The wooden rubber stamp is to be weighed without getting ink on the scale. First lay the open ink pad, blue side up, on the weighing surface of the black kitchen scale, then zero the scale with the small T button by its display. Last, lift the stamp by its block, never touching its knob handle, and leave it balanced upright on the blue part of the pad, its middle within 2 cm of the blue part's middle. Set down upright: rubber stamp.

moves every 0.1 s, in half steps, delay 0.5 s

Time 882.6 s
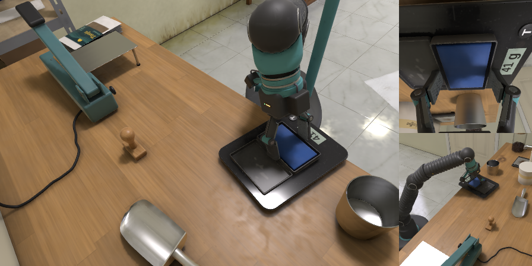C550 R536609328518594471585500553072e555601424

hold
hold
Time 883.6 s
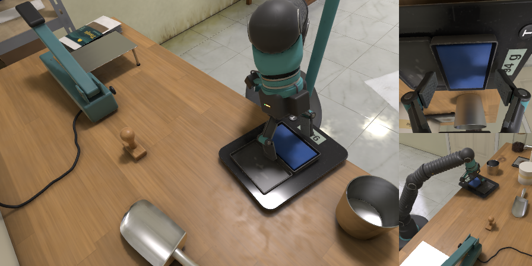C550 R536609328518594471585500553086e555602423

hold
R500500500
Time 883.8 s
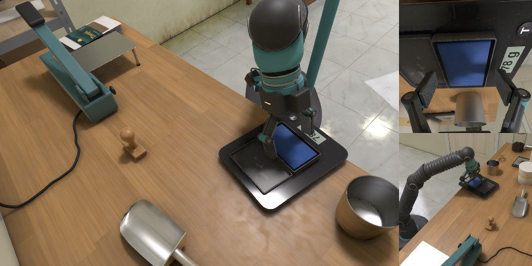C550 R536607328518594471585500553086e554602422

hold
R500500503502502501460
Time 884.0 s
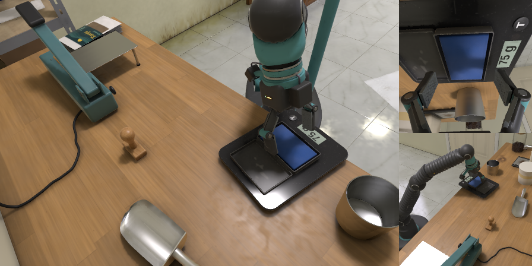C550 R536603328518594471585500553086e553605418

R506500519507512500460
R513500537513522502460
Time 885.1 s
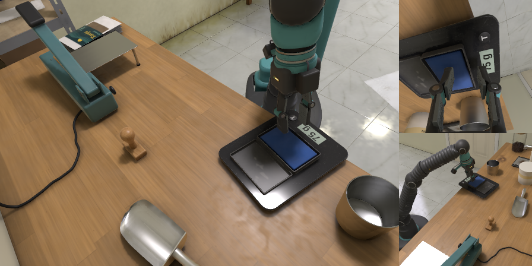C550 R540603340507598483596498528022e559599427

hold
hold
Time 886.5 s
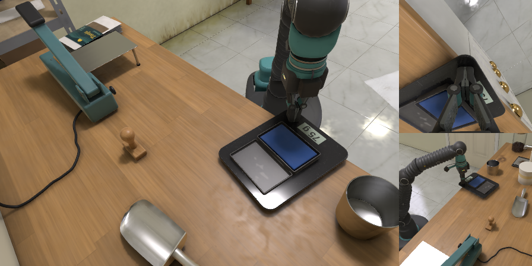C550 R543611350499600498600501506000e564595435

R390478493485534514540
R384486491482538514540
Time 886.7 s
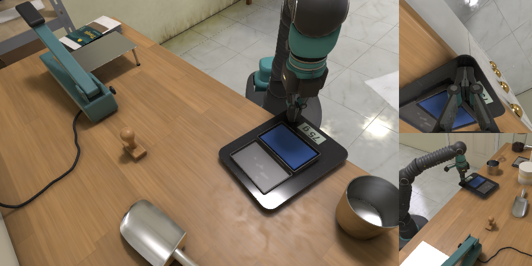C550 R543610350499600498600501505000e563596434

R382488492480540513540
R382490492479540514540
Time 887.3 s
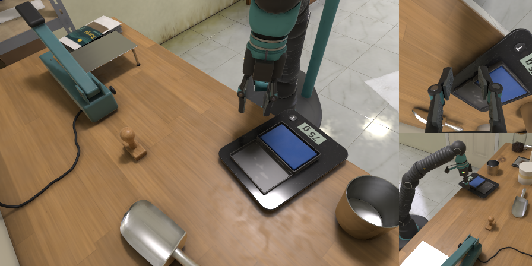C550 R515600348485598486596510472040e554599429

R393490493476534509500
R403492493477528508500
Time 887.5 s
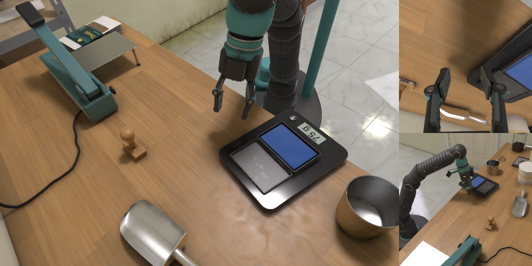C550 R502599347479596481590512458065e550600428

R418492493481522506500
R429492495485518504500
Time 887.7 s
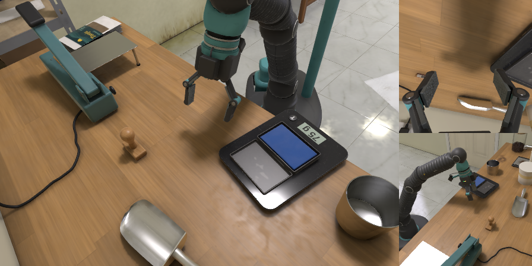C550 R493599347474594478584511447093e548601427

R444494495488514503500
R458496496490510503500
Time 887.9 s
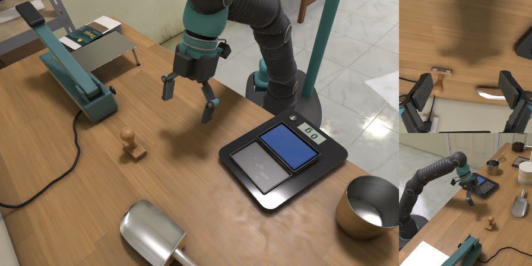C550 R478597346466590472574507433096e541604425

R477496498
R491500496499502502500
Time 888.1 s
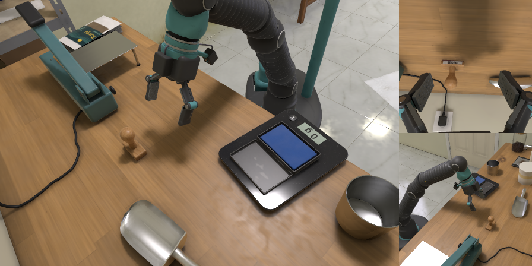C550 R469597345462587469568503427096e536607423

hold
R502498501
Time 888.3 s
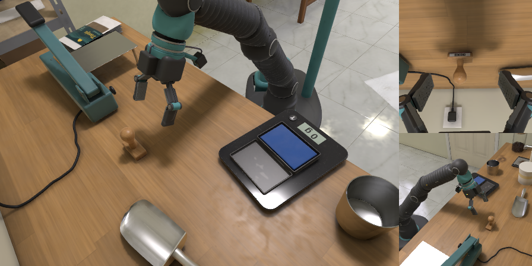C550 R464596345461586467565501424096e534610421

hold
hold
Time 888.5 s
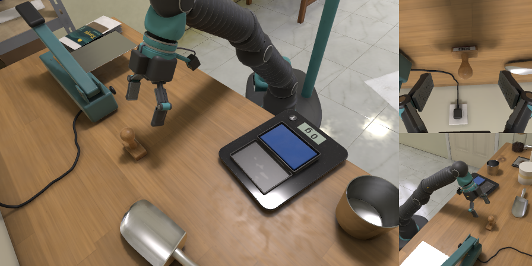C550 R460596345459585466562499422096e528614417

hold
R490522493501496498500
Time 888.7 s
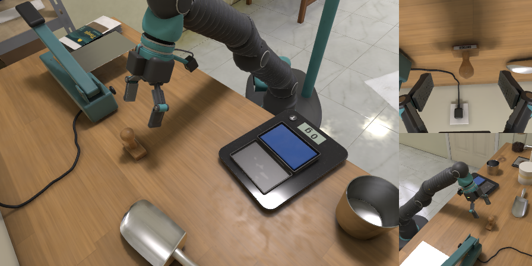C550 R460596344458584466562499422096e528615416

R481546486504494495500
R476558482505492496500
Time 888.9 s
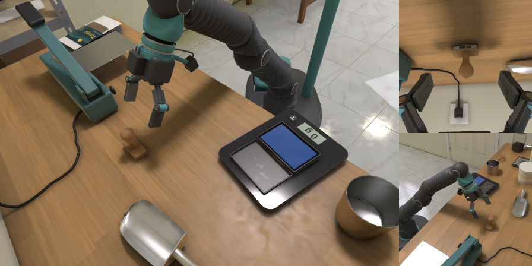C550 R460596345458584466562499422096e528614417

R477558480505492496500
R479548484
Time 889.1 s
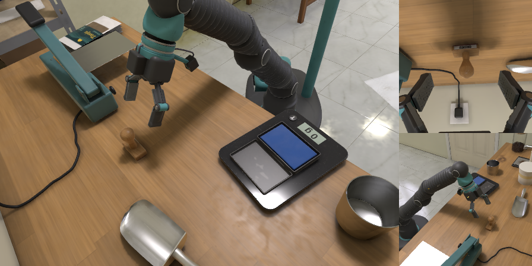C550 R460596345458584466562499422096e528614417

R479542484
R487530488
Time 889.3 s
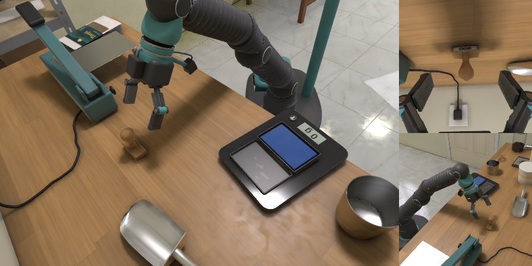C550 R458600343460585466564499423096e529613419

R492522491
hold
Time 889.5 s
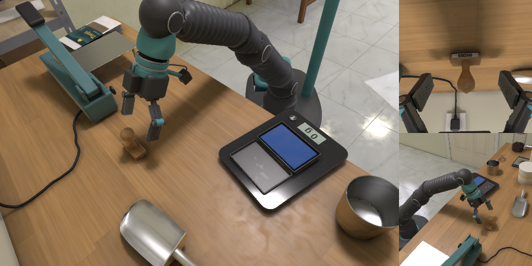C550 R456605342462586467566500425096e529613419

R498502499
hold
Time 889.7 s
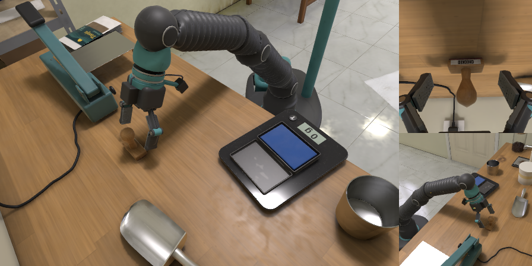C550 R454611340463587467567500425096e529612420

hold
R500500500500500500460
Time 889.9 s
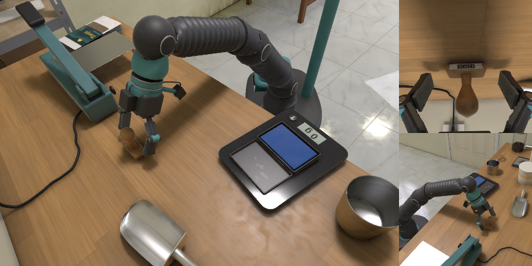C550 R453614339463587467567500425096e529612420

R500500500500500500460
R500500500500500500460
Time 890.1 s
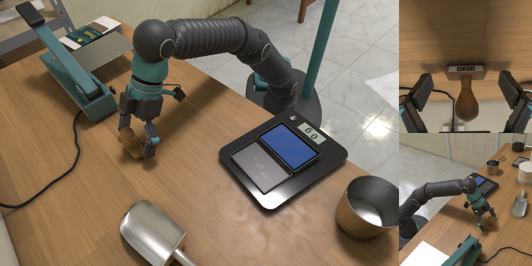C550 R452614338463587467567500425096e529612421

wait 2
R502500501500500500460
R502500501500500500460
R500498500500500500460
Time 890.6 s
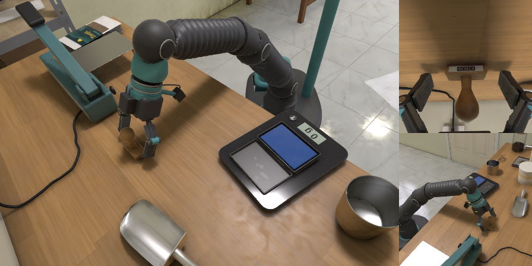C550 R452614338463587467567500425096e529612420

R500498500500500500490
R500500500500500500490
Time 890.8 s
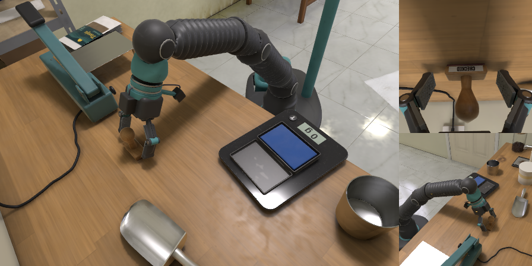C550 R452614338463587467567500425076e529612420

R501486498499500502490
R501462498495500504500
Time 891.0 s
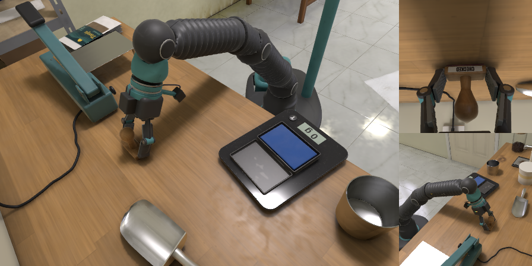C550 R452614339463587467567500425061e529612421

R517442498492500507500
R540434497492502507500
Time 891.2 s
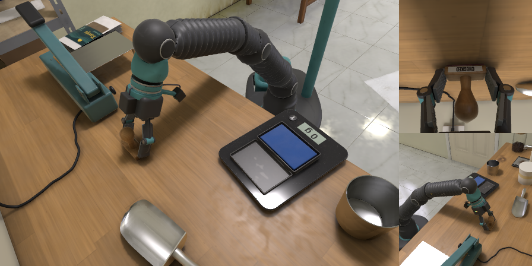C550 R452614338463587467567500425061e529612420

R568444493494504505500
R589468491497506500500
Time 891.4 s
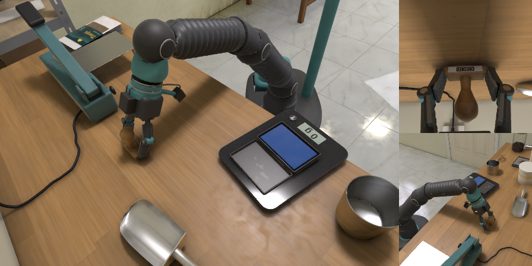C550 R452613338463587467567500425061e529612420

R606488492501506498500
R608500488502506497500
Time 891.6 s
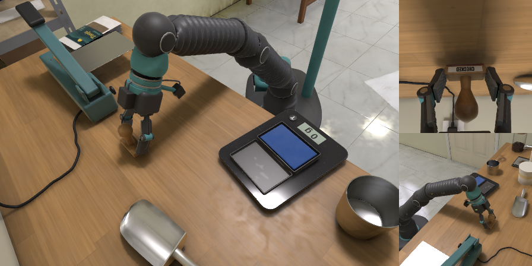C550 R453609338461585465567500425061e528614419

R610500490502506497500
R607502490502506497500
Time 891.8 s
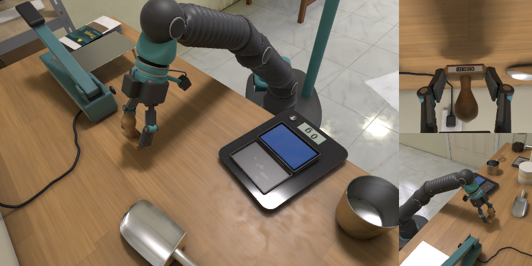C550 R460601337459583463565499424061e532612419

R609502491502506497500
R607502490501506496500
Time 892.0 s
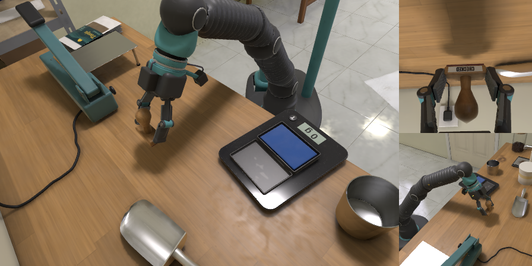C550 R471600336458583464564499423061e540606423

R608500488502506497500
R607502490502506497500
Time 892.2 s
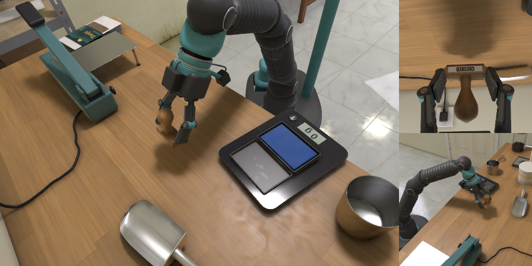C550 R482600335458584466562499421061e547602427

R604502490502506497500
R599500491502506497500
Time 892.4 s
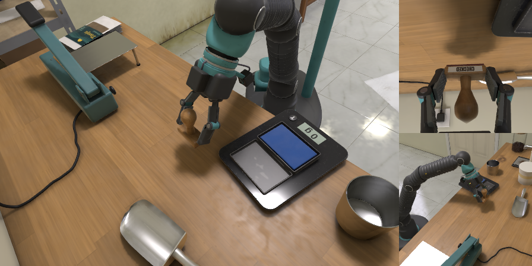C550 R494600334458584467560499420061e553599429

R587504490
R576502492502504497500
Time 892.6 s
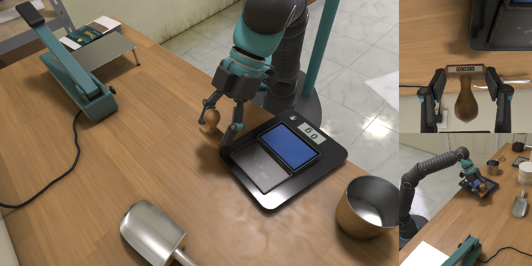C550 R505600333458585469558499419061e558598431

R562502494
R549502494503502500500
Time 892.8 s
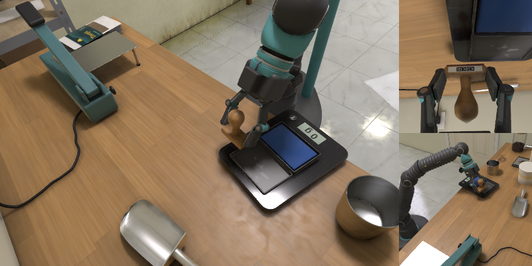C550 R516600332458585470556499417061e562597431

R531500498
R514500498
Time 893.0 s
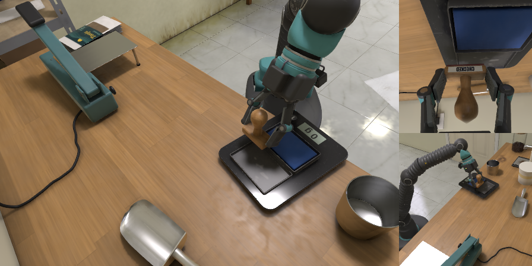C550 R526601331457586472555499416061e565597431

hold
R500500500
